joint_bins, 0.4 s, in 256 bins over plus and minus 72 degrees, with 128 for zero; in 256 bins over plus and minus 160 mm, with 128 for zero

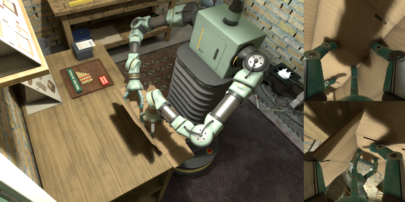R joints 39 51 -73 112 -121 32 66, 437 -91 851, 31 74 -60, -92 40 3, 88, tips 0 -55 147, 44 25 147, -45 26 147. L joints 59 20 -86 103 94 -108 -1, 409 38 817, 0 -1 -100, 47 88 0, 92, tips 0 54 147, 48 -27 146, -45 -26 146. Torso joints 422. Base. Camera 791 547 1860, -36 -49 -79, -86 51 7

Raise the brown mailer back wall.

125 123 139 108 186 147 85 189 128 121 127 134 132 128 122 131 128 128 128 128 128 128 128 128 165 128 128 128 126 128 130 127 128 128 128 128 128 128
